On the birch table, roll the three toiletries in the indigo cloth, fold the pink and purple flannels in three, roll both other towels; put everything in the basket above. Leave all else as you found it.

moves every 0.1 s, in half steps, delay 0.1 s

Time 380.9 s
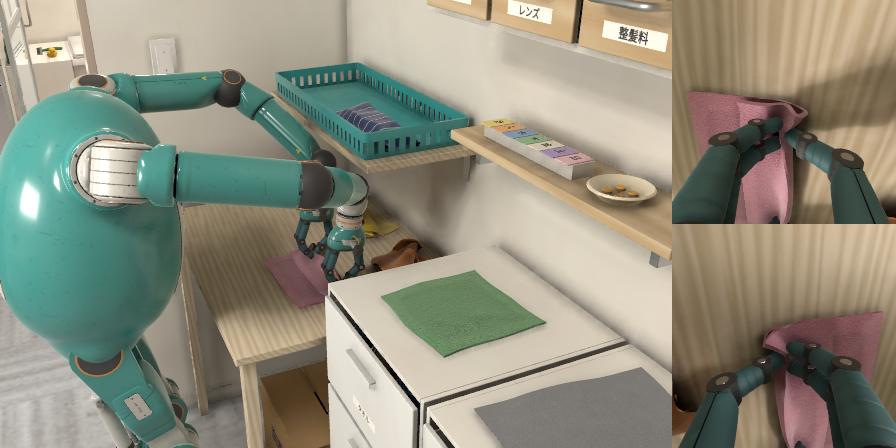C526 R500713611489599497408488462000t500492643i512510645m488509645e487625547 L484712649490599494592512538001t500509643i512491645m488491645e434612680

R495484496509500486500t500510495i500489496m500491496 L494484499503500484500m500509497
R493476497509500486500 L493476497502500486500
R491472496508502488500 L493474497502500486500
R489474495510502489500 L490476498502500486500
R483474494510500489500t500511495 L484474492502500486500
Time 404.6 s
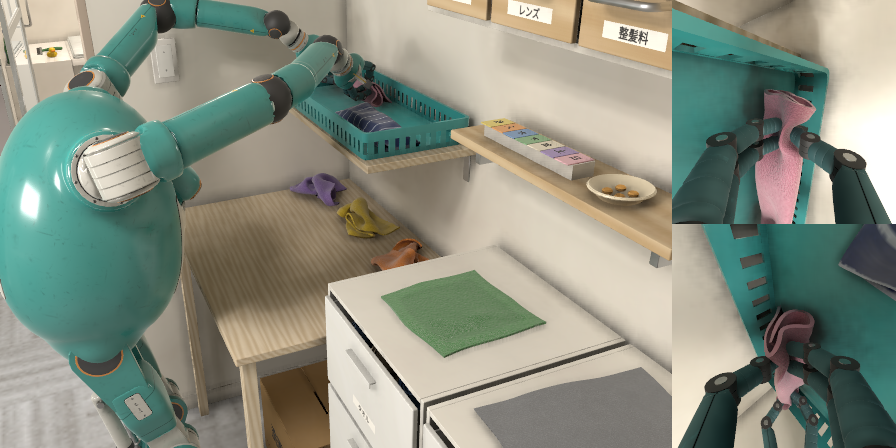C526 R519620697542557571440576475003t500490644i512510645m488509645e466594587 L503620735569565533560424525007t500514645i512490645m488489645e388572709

R475516492488508507500 L477516489493502510500
R476518491488508507500 L477516489493504510500
R479514492488508507500 L479514492493504510500i500509497
R485508495490508506500 L485510495491502509500m500510496
R490504498494504504500 L490506498
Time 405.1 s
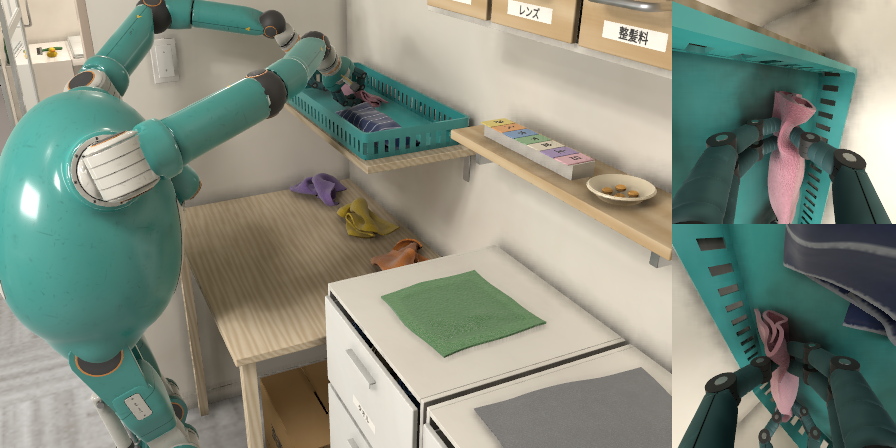C526 R512624695543567560433568472003t500490644i512510646m488509645e463592590 L497624732563573527567432528007t500513645i512490645m488489646e386573710

Rm500490496
hold
hold
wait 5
Rm500491496
R498498499501500503500t500512495i500491497m500491497 L498500499501502503500
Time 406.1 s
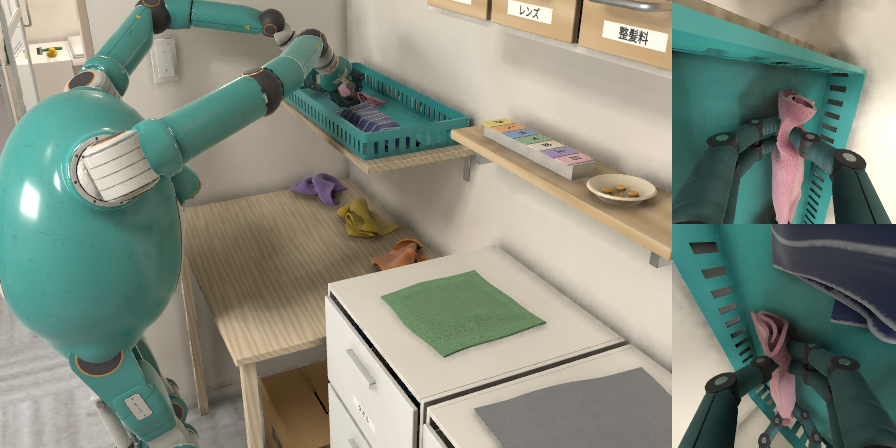C526 R512624695543569558432567471003t500490644i512510646m488509645e463592590 L496624732562574525568433529007t500513645i512490645m488489646e386573710

R496496498t500508497i500494498m500494498 L496498498t500489496i500506498m500507498
R495496497499502502500t500499500i500501500m500501500 L495496497t500498499i500499500m500500499
R493494497499502502500t500494501i500505501m500506501e499486497 L495496497499500502500t500503501i500495501m500496501
R490494498499500502500t500493501 L492496498t500505501i500493501m500494501
R491494496499500502500t500491501i500508500m500509501 L491494496499500502500t500506501i500493501m500494501
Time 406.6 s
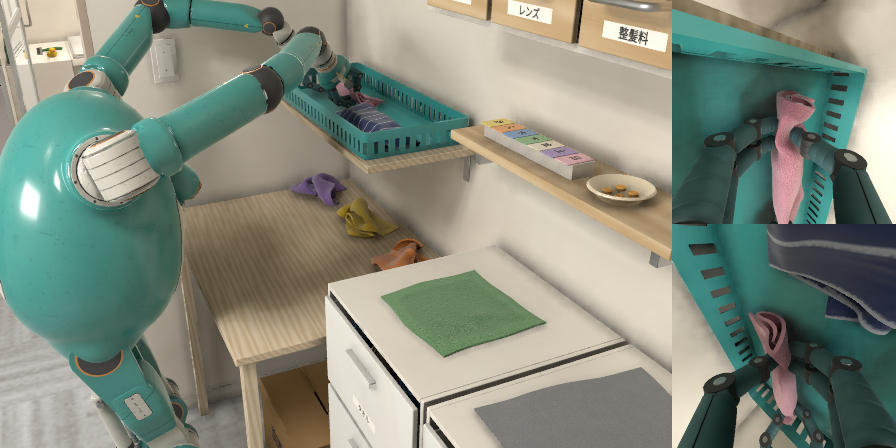C526 R510623694542570558430566472011t500485645i512514647m488514647e463590589 L495623731561575525570434528014t500516646i512485646m488485647e385572710

R491496496498500504500t500495500i500505500m500505500 L491494496t500506500i500494500m500494500
R491492496t500495500i500506500m500505500 L489492495498500504500t500505500
R489492495498500504500i500503500 L486492496
R489490495t500496500i500504500m500504500 L488490497499500502500t500503500i500497500m500497500
R488488497499500502500i500503500m500504500 L491488496498500504500t500503500i500497500m500497500
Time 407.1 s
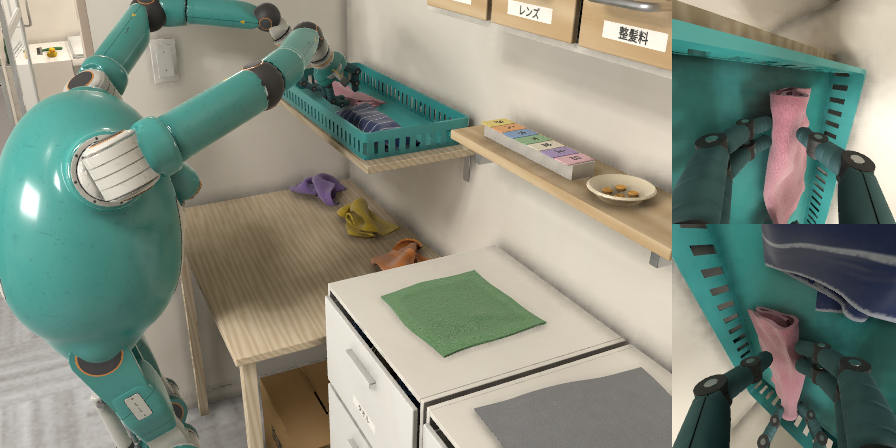C526 R507621693540572557428563471025t500478646i512521647m488520647e464588588 L491621730559577524571436529027t500523646i512479646m488479647e382571710

R490480493499500502500t500497500i500503500 L494480495500500504500
R494472488t500497500i500503500m500503500 L495472496500498504500t500502500i500497500m500497500
R496462485499500502500 L496462494500498504500e503480488
R497460483t500497500i500503500m500503500 L499458493500498504500t500502500i500498500m500498500
R499464484499500502500 L499464493501498507500
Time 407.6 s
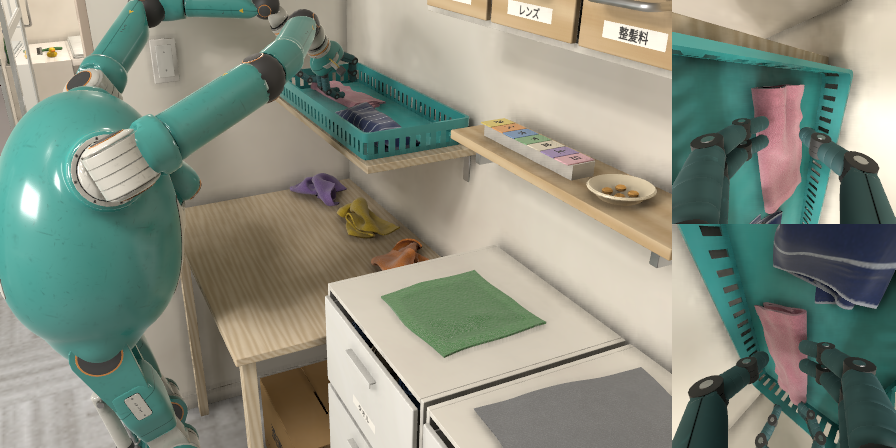C526 R505613689539573556428562471033t500474646i512525647m488525647e465583585 L490613729556579525573439530034t500526646i512475647m488475647e383568708

R501476489t500499500 L499476497i500499500
R500488496 L500488500
L500496500
hold
hold
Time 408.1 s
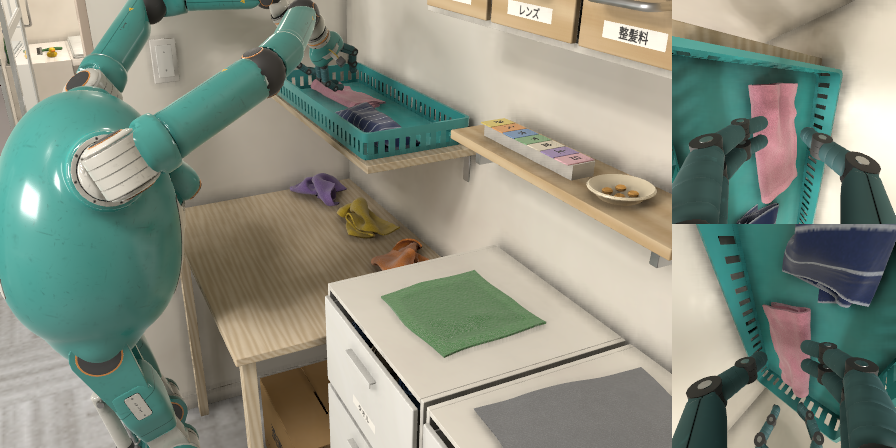C526 R505609688539573556427562470036t500473646i512526647m488526647e465581584 L490609728553581526575441530036t500527646i512474647m488474647e384566707

L512504508496500509500t500499500i500501500
L523508517492500516500t500498500m500501500
L536512526490500515500t500495498i500503499m500504499
L541514530490502515500t500499500i500501500m500501500
L536516526490502515500t500495498i500503499m500503499
